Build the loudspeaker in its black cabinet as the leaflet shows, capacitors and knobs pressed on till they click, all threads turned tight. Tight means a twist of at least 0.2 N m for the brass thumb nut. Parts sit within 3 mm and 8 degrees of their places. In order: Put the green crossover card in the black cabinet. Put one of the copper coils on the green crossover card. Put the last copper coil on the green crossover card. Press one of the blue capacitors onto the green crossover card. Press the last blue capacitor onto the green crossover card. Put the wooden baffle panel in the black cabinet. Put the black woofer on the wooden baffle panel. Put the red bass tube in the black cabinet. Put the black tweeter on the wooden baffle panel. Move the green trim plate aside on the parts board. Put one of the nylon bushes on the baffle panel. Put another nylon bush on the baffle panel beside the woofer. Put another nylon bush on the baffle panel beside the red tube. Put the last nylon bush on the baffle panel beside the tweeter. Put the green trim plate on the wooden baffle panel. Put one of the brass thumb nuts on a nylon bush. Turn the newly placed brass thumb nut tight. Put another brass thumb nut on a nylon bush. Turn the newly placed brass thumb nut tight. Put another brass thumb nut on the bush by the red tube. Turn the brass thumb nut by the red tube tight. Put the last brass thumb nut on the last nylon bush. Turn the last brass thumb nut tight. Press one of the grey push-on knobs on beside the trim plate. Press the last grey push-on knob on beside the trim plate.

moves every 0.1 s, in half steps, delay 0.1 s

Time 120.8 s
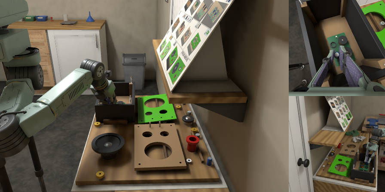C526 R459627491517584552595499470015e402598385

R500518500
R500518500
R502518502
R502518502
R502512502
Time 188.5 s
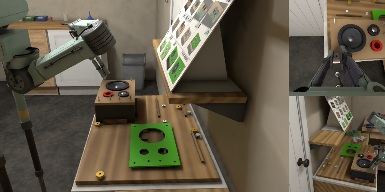C526 R447606533549587490498490401017e457547459

R500506500
hold
hold
hold
R500508500
R500518500
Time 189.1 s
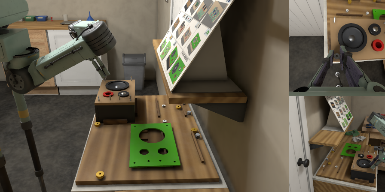C526 R447607533549587490498490401017e458547459

R500524500
R498522500
R498514500
R500506500500500500510
R500502500500500500508
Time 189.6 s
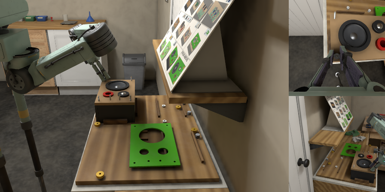C526 R447612533549587490498490401017e459548460

hold
hold
R502498498
R512482496
R526468493
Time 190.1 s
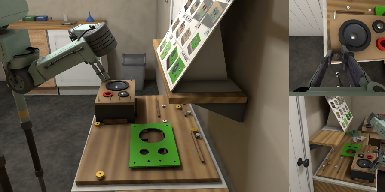C526 R447612533549587490498490401025e459548460

R555470484
R583482475500500500503
R599492470
R601496470498498498500e496528444
R597502470498498496500
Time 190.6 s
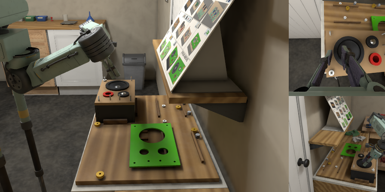C526 R463606528548587490498490401028e457551447

R597508470
R599518468500500494500
R595528470
R593536472500498494500
R591544472
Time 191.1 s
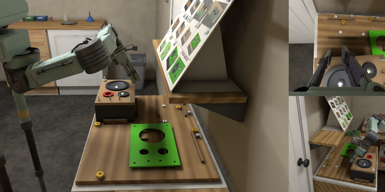C526 R491610520551586489499489401028e456559435

R587550473502500496500
R587554475
R583554479502500502500
R579558483502500504500
R560554488502500504500
